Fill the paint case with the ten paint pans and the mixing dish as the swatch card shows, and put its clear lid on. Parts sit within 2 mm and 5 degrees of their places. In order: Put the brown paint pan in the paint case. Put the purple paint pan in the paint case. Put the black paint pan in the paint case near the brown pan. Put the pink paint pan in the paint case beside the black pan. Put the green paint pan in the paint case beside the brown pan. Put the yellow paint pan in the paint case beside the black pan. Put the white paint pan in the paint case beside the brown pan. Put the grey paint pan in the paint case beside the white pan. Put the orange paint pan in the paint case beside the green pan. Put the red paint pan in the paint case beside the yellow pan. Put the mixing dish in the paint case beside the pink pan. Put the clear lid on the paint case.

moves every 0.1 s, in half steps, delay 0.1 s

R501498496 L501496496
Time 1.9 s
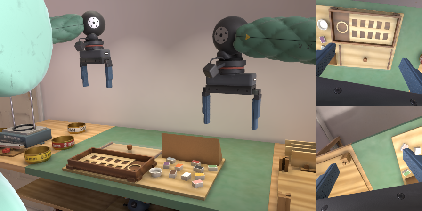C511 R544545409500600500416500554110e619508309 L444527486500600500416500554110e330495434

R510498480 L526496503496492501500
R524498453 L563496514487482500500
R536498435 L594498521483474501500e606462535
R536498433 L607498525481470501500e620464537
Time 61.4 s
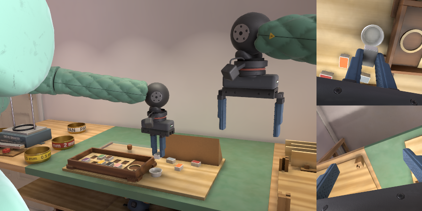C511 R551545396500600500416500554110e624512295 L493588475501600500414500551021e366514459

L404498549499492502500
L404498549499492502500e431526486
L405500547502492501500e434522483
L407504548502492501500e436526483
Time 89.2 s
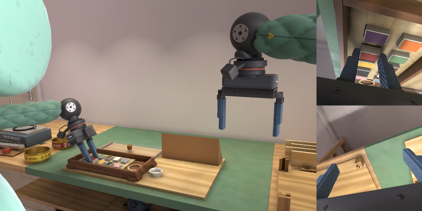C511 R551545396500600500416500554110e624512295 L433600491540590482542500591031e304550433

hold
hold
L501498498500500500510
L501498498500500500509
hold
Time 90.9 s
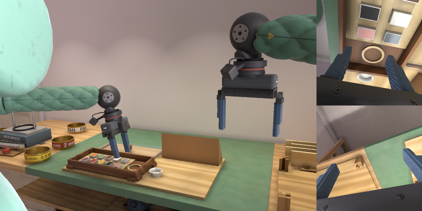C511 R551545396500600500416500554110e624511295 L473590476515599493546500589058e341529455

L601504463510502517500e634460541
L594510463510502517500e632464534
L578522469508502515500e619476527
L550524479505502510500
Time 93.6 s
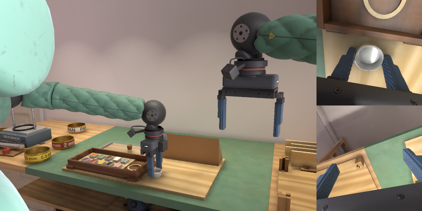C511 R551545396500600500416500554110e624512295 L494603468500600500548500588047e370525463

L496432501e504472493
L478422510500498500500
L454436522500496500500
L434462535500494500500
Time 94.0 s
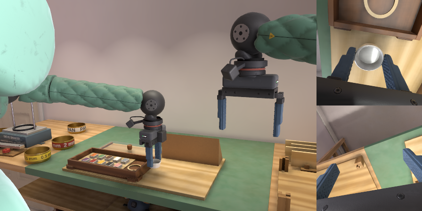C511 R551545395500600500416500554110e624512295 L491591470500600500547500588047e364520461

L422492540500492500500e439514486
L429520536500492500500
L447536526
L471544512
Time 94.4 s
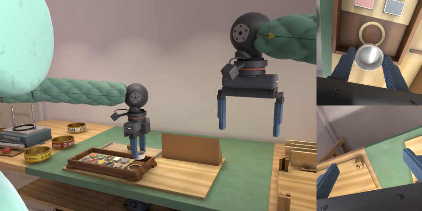C511 R551545396500600500416500554110e624512295 L477591478500600500542500591047e351524458

L491540504500498500500
L501526498
hold
hold
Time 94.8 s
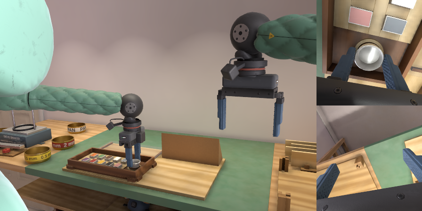C511 R551545396500600500416500554110e624512295 L474599479500600500541500591047e350527458

hold
hold
hold
L501496496
hold
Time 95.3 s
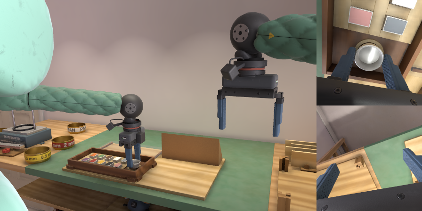C511 R551545396500600500416500554110e624512295 L474599479500600500541500591047e350527458

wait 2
L501498498
L501502498
L501508498
L499512498
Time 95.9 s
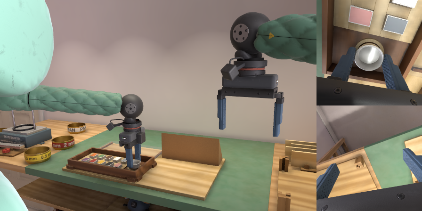C511 R551545396500600500416500554110e624512295 L475600479500600500541500591047e351527459

hold
L501500496
Le515496504
hold
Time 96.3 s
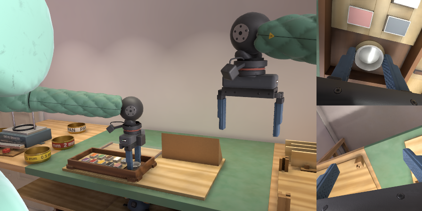C511 R551545396500600500416500554110e624512295 L475601479500600500541500591047e351528459

hold
L501498498500500500510
L501498498500500500509
hold
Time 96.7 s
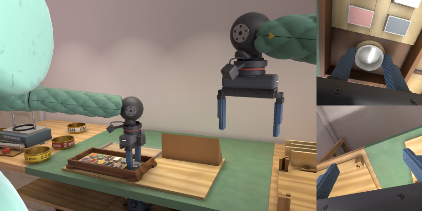C511 R551545396500600500416500554110e624512295 L475601479500600500541500591056e351527459

hold
L499492498
L499468498502504501500
L499446502502510501480
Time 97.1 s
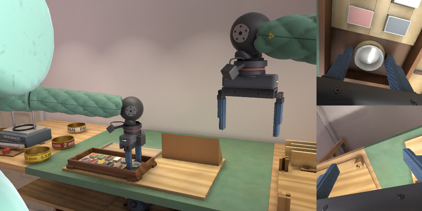C511 R551545396500600500416500554110e624512295 L474599479500600500542500591056e351527458

L499446512500522500500
L495464526500532500500e510492501
L492478535500538500500
L491484539500538500500
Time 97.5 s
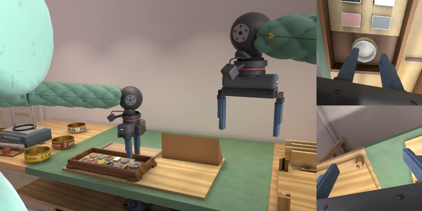C511 R551545396500600500416500554110e624512295 L473591485500600500563500578036e350525457

L492488541500538500500
L492492541500538500500
L492494541502538501500
L490494541502538501500e515504506
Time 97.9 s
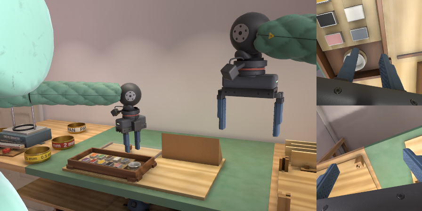C511 R551545396500600500416500554110e624512295 L472590494500600500582500557036e350527458

L490494541500538500500
L492496541500538500500
L492498541502538501500
L492496541502538501500
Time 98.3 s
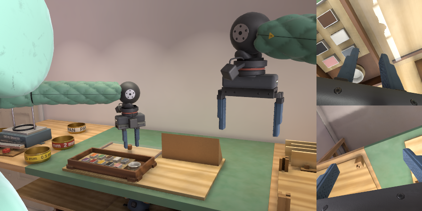C511 R551545396500600500416500554110e624512295 L470590502500600500593500536036e351528459

L492496541500536500500e520508510
L492496541500536500500e519502508
L492498541500538500500
L492498541502538501500
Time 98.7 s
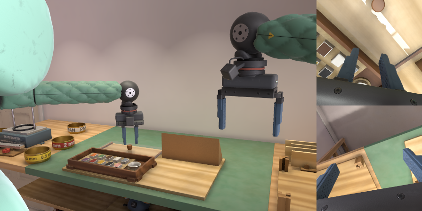C511 R551545396500600500416500554110e624512295 L468590512500600499600500509036e352529460

L492498541502538501500
L492498541500538500500
L492498541500538500500
L493500540502538499500e524506509
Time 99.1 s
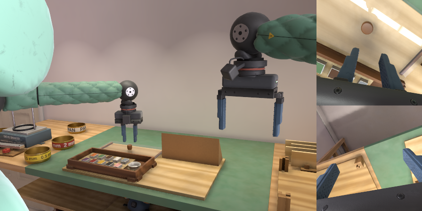C511 R551545396500600500416500554110e624512295 L466590522500600499597500478036e354531461

L491506539502538499500
L492508535500534500500
L496506520500522500500
hold
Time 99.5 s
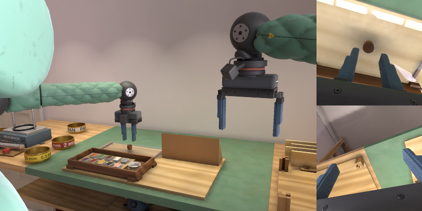C511 R551545396500600500416500554110e624512295 L465592528500600500591500458036e356533462

L499494498
hold
hold
hold
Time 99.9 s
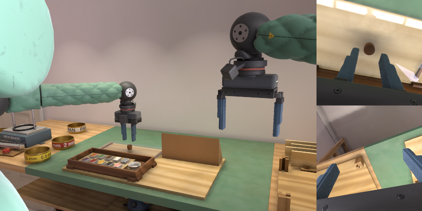C511 R551545396500600500416500554110e624512295 L464592528500600500591500458036e356533462

L501512498
L499528498
L499540498
L499540496e518514509
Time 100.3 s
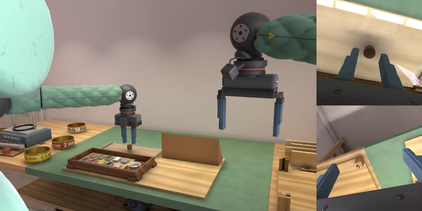C511 R551545396500600500416500554110e624512295 L464598528500600500591500458036e356535462

L501524496e517508507
hold
hold
L501496498500500500477
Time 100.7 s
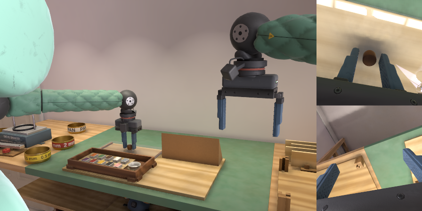C511 R551545396500600500416500554110e624512295 L464601528500600500591500458036e356535462

hold
hold
hold
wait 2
L499468498
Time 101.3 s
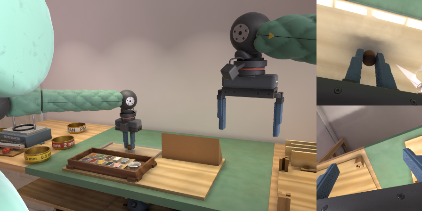C511 R551545396500600500416500554110e624512295 L464601528500600500591500458021e356535462

L497440495
L492418485e503476497
L484416470e490472491
L465438448e467488486
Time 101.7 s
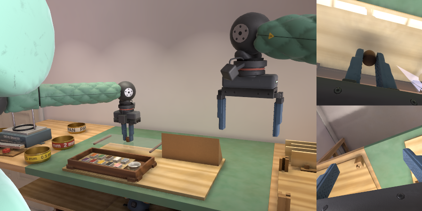C511 R551545396500600500416500554110e624511295 L462587526500600500591500458021e353530460

L452468428e445502480
L449490416e440506476
L460496407
L474496403
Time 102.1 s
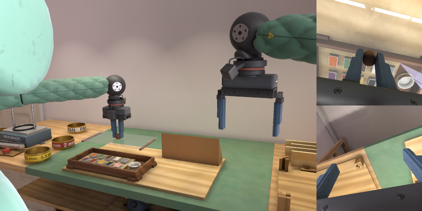C511 R551545396500600500416500554110e624512295 L452584507500600500591500458021e338531454

L487498402
L495508411e478504489
L498518429
L498526456
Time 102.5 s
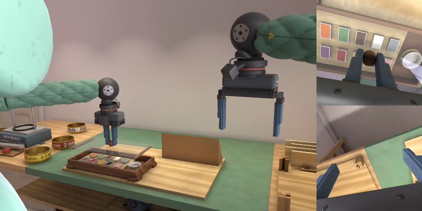C511 R551545396500600500416500554110e624512295 L451586492500600500591500458021e331533450

L499530483
L502520494
hold
hold
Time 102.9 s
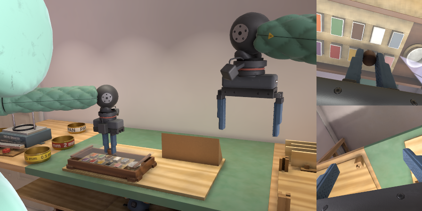C511 R551545396500600500416500554110e624512295 L451591490500600500591500458021e330535451

hold
hold
L500502500
L500510500
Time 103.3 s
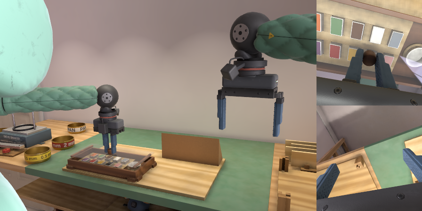C511 R551545396500600500416500554110e624512295 L451591490500600500591500458021e330535451

L499514498
L499514496
L501506498
hold
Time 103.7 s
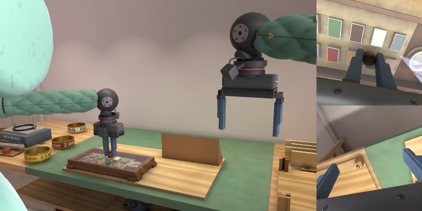C511 R551545396500600500416500554110e624512295 L451595490500600500591500458021e330536451

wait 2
L501500498502500501510
L501500496502500501509
hold
L501498498
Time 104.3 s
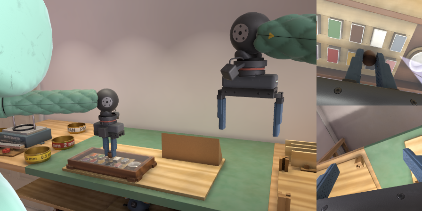C511 R551545396500600500416500554110e624512295 L451595490500600500591500458030e330536451

L501482498500500500500
L501456498e512484503
L502430501500500500540e512472501
L505414506500500500540
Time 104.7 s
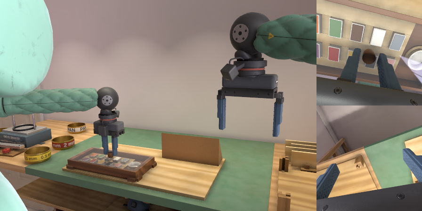C511 R551545396500600500416500554110e624512295 L451588490500600500591500458030e331533450

L510410515500500500540
L514414529500500500540
L519416541500500500540e547466516
L524424547499500502540e553462518
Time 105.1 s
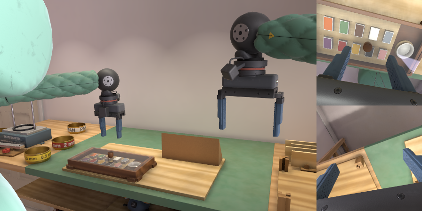C511 R551545396500600500416500554110e624512295 L454570496501600500591499458071e336527452

L524428547e555466518
L521440542502500501500e549476517
L514456529e538482511
L507478512e524494509
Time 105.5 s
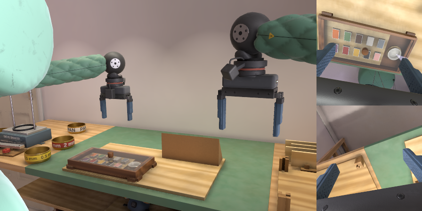C511 R551545396500600500416500554110e624512295 L458559505500600500591500458110e343521454

L502492501
hold
hold
hold
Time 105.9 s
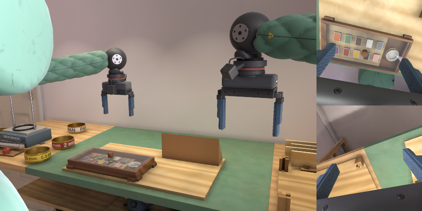C511 R551545396500600500416500554110e624511295 L458557506500600500591500458110e344521454

hold
hold
hold
hold
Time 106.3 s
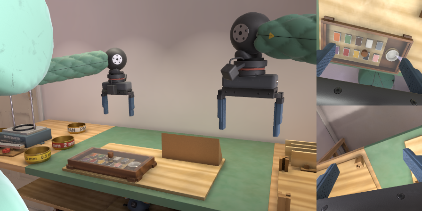C511 R551545396500600500416500554110e624511295 L458557506500600500591500458110e344521454

hold
hold
hold
hold
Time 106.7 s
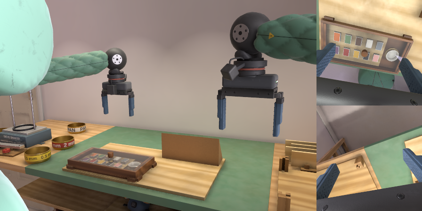C511 R551545396500600500416500554110e624511295 L458557506500600500591500458110e344521454

done
